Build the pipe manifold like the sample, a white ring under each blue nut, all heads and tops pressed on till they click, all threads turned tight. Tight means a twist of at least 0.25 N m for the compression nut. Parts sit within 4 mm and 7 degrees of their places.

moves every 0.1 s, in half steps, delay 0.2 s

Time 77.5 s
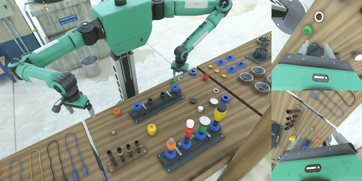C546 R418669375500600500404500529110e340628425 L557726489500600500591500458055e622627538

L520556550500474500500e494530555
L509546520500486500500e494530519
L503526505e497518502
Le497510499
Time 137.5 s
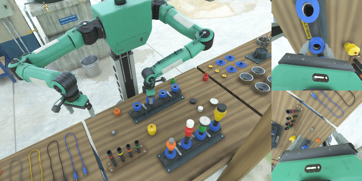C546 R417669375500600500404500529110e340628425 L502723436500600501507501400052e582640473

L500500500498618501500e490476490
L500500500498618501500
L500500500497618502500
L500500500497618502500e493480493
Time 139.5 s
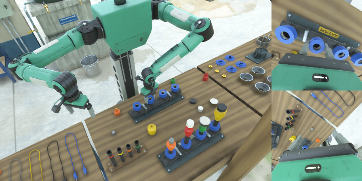C546 R417669375500600500404500529110e340628425 L501724436500600500576500565052e575622467

L500500500498618501500
L500500500498618501500e492490496
L500500500499616503500
L500500500499604503500
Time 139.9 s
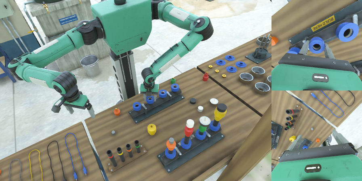C546 R417669375500600500404500530110e340628425 L501724436500600500597500476052e574620466

L501500502499586503500
L501500502499558503500e500498500
hold
hold
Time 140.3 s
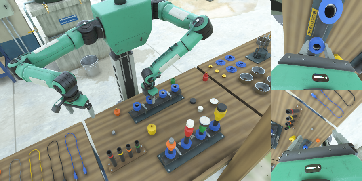C546 R417669375500600500404500529110e340628425 L502724436501600500555500416052e573618466

L500500500499500503511
hold
L499500503501500502500
L501498504500482500500
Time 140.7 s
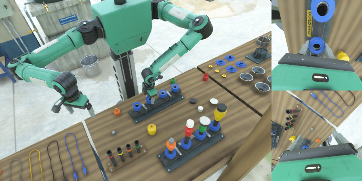C546 R417669375500600500404500530110e340628425 L502724436501600500545500411062e573617466

L501498504500454500500
L501498504500424500500e500506500
L501498504500402500500
L499498503500390500500e504512502
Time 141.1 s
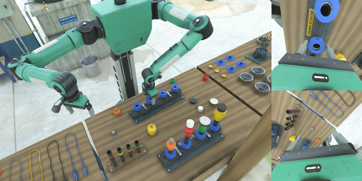C546 R417669375500600500404500530110e340628425 L502724436500600500558500418063e573618466

L501500502500386500500e504510502
L501498502500384500500
L499498503500384500500e507510503
L501500504502384499500
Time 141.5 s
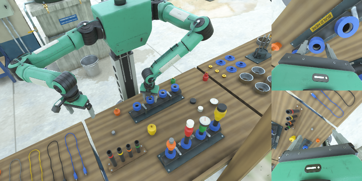C546 R417669375500600500404500529110e340629425 L502724436500600500598500482063e574620466

L502498503502384499500e500510500
L501500502500384500500
L501498502500384500500
L501498504500384500500e504512502
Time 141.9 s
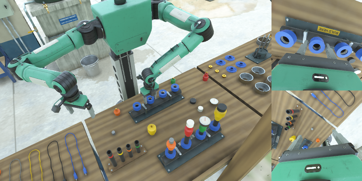C546 R417669375500600500404500530110e340628425 L502724436500600500578500562063e575622467

L499498503500386500500
L499498503500386500500
L501498502500384500500e505516504
L502498503502384499500
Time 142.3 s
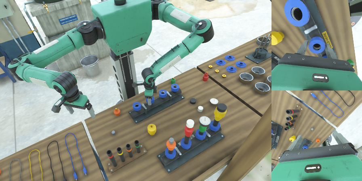C546 R417669375500600500404500529110e340629425 L502724436500600500505500600063e576624468

L501498502503384501500e505516504
L499500503500384500500
L501500504500384500500e506520505
L501498504500384500500
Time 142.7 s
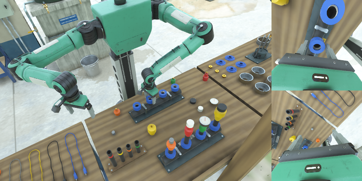C546 R417669375500600500404500530110e340628425 L502724436501600500436500577063e578628469

L501498502500386500500e506516505
L499498503500384500500
L499498503500384500500e503520505
L501498502500384500500
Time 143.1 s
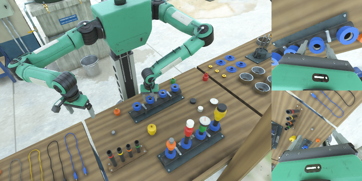C546 R417669375500600500404500529110e340628425 L502724436500600500400500493063e579631470

L501498502500384500500e505524507
L499498503501384502500
L501500504501384502500e506524508
L501500502500396500500
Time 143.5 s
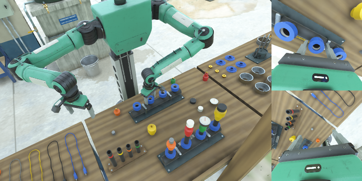C546 R417669375500600500404500530110e340628425 L502724436500600500440500420063e581636471

L501498502500416500485
L499498503500444500500
hold
L500498500500494500500
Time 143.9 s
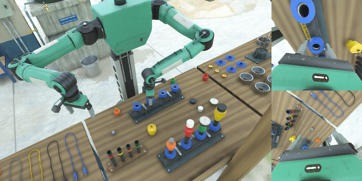C546 R417669375500600500404500530110e340628425 L502724436500600501510501401053e582641473

hold
L500498500500518500495e497488495
L501498502500546500500
L501498502497578499500
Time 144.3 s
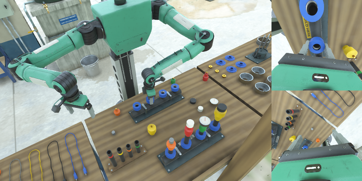C546 R417669375500600500404500529110e340628425 L501724436500600501522501402052e582642474

L501498502497602499500e493478490
L501498502498612501500
L501498502498616501500e490476490
L500498500498616501500
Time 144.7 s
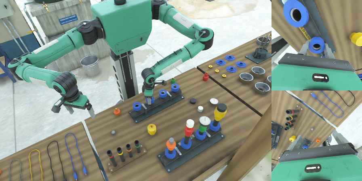C546 R417669375500600500404500530110e340628425 L501724436500600501472501404052e581638472

L500498500498616501500e492478491
L500498500497616502500
L500498500497616502500e493478493
L500498500498616504500
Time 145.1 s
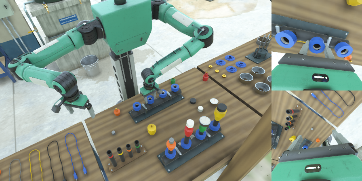C546 R417669375500600500404500530110e340628425 L502724436501600501410501457052e579633470

L500498500498616504500
L500498500498618504500e494480495
L500500500498618504500
L500500500499616503500
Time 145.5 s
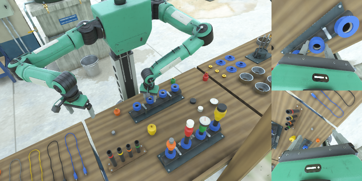C546 R417669375500600500404500529110e340628425 L502724436502600501408501540052e578629469

L501500502499616503500e496490498
L501500502499616503500
L501500502499616503500
L501500502501616502500e494486495
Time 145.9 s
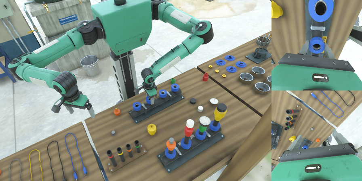C546 R417669375500600500404500529110e340628425 L502724436501600500470501595052e577626468

L501500502501616502500
L501500502500616500500
L501500502498616501500e492488496
L501500502498616501500
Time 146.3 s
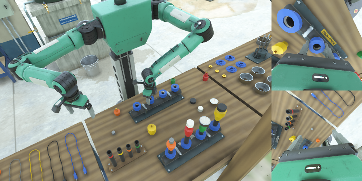C546 R417669375500600500404500529110e340629425 L502724436500600500551500586052e575623467

L501500502498616501500
L501500502498616501500
L501500502499616503500e496492498
L501500502499616503500
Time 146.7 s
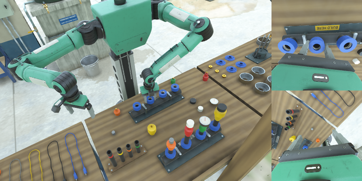C546 R417669375500600500404500530110e340628425 L501725436500600500598500518052e574620466

L501500502499616503500
L501500502499604503500e500496500
L501500502499586503500
L501500502499556503500
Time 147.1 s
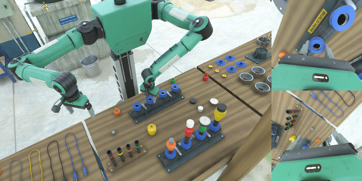C546 R417669375500600500404500530110e340628425 L501725436501600500578500438052e573619466

L501498502499524503500
hold
hold
L501498502501500502515
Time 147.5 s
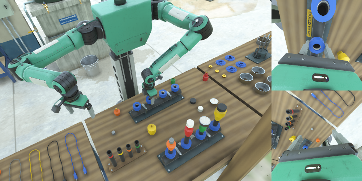C546 R417669375500600500404500530110e340628425 L501725436501600500545500411052e572618465

hold
hold
hold
L501500504
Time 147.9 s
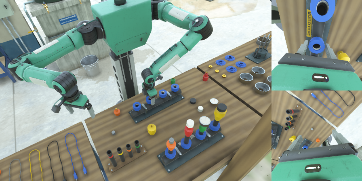C546 R417669375500600500404500530110e340628425 L501725436501600500544500410067e572618466

hold
hold
R504500502500500500495 L499494503
R515510494500502500500 L499476503
R531522481500506500480 L505456504498498501503e507470507
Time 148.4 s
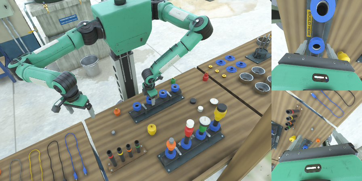C546 R417669375500600500404500530110e340628425 L502725436500600501545500411067e573618466

R554538465498512501500 L517448508500488500500e520460515
R575552453498518501474 L535448515500474500504e531460524
R589562446498524501500 L564450529500452500500e554460543
R592566444499528498481 L589454538500434500505e575460563
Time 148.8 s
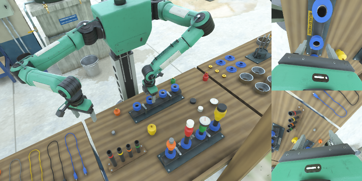C546 R424674371500600500406500534086e346631420 L503717437500600500548500412070e575613467

R591566442497528499500 L601458545500420500500e580466574
R588568444497528499500 L601460545502412499506e576468579
R580572450497526499500 L596460544502408499500e573468585
R565576457497520499500 L593462540502406499506e565472587
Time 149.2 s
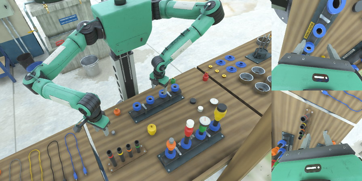C546 R442688358500600500414500551046e363640407 L519708443500600500581500442078e590604480

R540568473498514501500 L592464541502404499500e560474590
R516550489 L590464540502402499506e559486596
R502526499499504498500 L588464539500400500500e564514607
R499508503 L588466539500400500506e554514606
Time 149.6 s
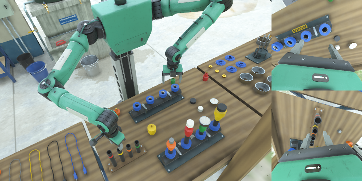C546 R456704349499600501423499564046e379647402 L540700452500600500600500507090e604597499

L588466539502400499500e540506601
L587466538502400499506e537520603
L585466536502400499500e533522604
L588466536502400499500e523514596
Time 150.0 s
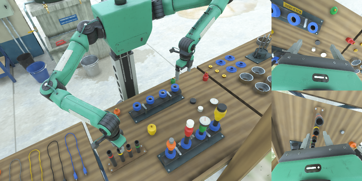C546 R457708349500600500424500565046e380649402 L559693460499600499569501573102e616598523

L588464536502402499500e514502595
L589464538502402499500e511516594
L590464540502404499500e508534589
L595464539502406499500e504528587
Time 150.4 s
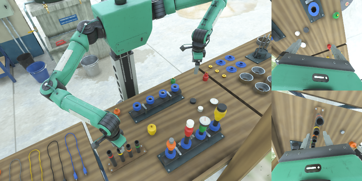C546 R457708349500600500424500565046e380649402 L577685468500600499502501600108e621601545

R499498503 L596464541501408497500e497518577
L599460541501410497500e493514568
L599460541500420500500e491516562
L592462539500430500500
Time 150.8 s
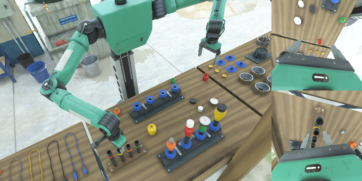C546 R457708349500600500424500565046e380649402 L597678476500600500437500577108e621607565

L573470532502448499500
L552478523501468497500
L524488510501486497500
L505494504
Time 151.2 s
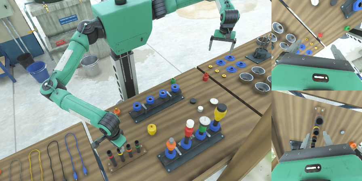C546 R457708349500600500424500565046e380649402 L615671484499600500408500539108e620611577

L497496499500500500500
hold
hold
hold
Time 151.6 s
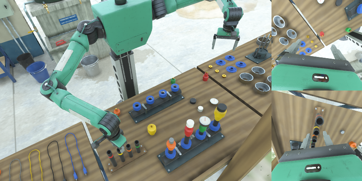C546 R457708349500600500424500565046e380649402 L620669486500600500404500529108e619612579

hold
hold
L496498501
hold
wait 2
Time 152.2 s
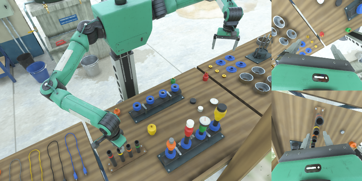C546 R457708349500600500424500565046e380649402 L620669485500600500404500530108e619611579

R500518500
R499536498
R500546500
R498540501
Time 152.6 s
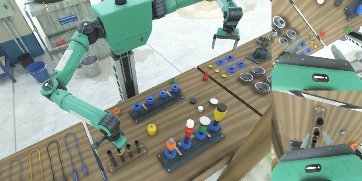C546 R457711349500600500424500565046e380649402 L620669485500600500404500530108e619611579

R498526501
hold
hold
R499496503498500501474
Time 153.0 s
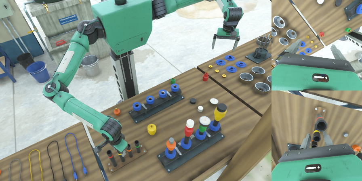C546 R457718349500600500424500565046e381653402 L620669485500600500404500530108e619611579

hold
R498498501
hold
hold
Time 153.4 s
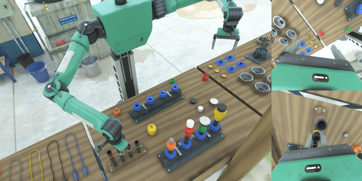C546 R457718349499600500424500565024e382652402 L620669485500600500404500530108e619611579

R498498501499500498494
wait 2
R497480502
R498456504
R499430503500496500500
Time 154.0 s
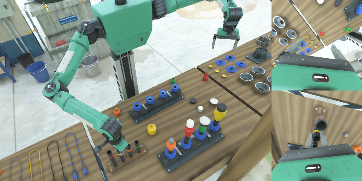C546 R457718349500600499424500565024e381652402 L620669485500600500404500530108e619611579

R501410504503490501500
R504392509503484501500
R511382516500478500500
R520378530500472500500
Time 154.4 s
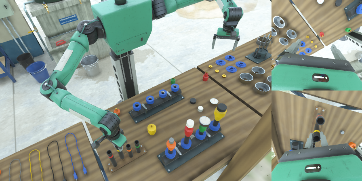C546 R457704349500600500422500562024e380648401 L620669485500600500404500530108e619611579

R528384541500468500500
R540396555500466500500
R552410569501466502500
R561430582501464502500e533460485
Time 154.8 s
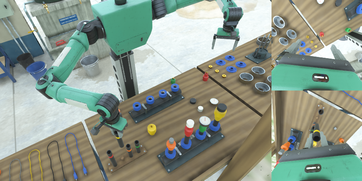C546 R461680354500600499411500546024e381639399 L620669485500600500404500530108e619611579

R567446590502462499500e536456485
R570464595502460499500e543450485
R572480598502458499500e553468485
R574496600500458500500e566490486
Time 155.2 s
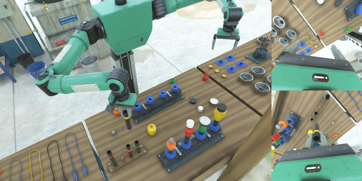C546 R474664370500600499402500521024e387631396 L620669485500600500404500530108e619611579

R576506600500458500500
R575514599500456500500
R572518598502456499500
R572522598502458499500
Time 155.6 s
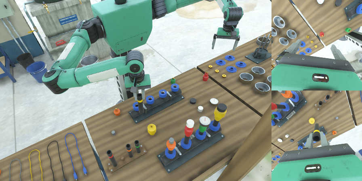C546 R490662391500600499401500489024e399626393 L620669485500600500404500530108e619610579

R572526598500458500500
R572528598500458500500
R572526598500460500500
R571526597500462500500
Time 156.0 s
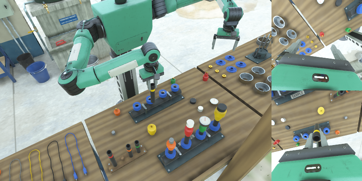C546 R506667412500600499409500459024e417629393 L620669485500600500404500530108e619611579

R571526597502462499500
R571526597502464499500
R571528597500466500500
R572528598499470498500
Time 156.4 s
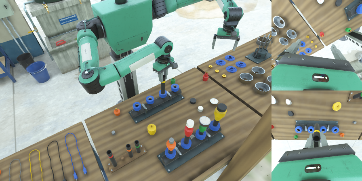C546 R522673433500600500425500434024e438632396 L620669485500600500404500530108e619611579

R569528596499472498500
R559530583500476500500
R546534563502482499500
R525536536501490497500
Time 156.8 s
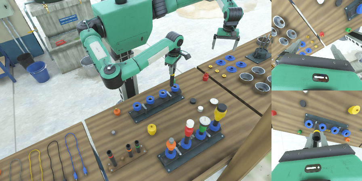C546 R538679453500600499442499419024e460635404 L620669485500600500404500530108e619611579

R506536513
R497522502
R496506501500500500500
hold
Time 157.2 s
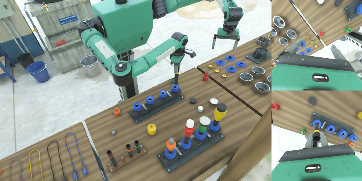C546 R545687463500600500449500414024e468638410 L620669485500600500404500530108e619610578

hold
hold
R497498499
R496496498
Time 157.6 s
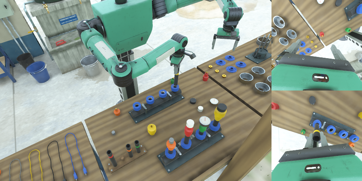C546 R545688463500600500449500414024e468639410 L620669485500600500404500530108e619611578

hold
hold
R496498501
hold
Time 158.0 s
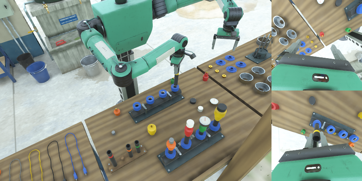C546 R545688462500600500449500414024e468639410 L620669485500600500404500530108e619611578

R496500501
R494510502
R491518504
R492520506
R495520503
R496518501
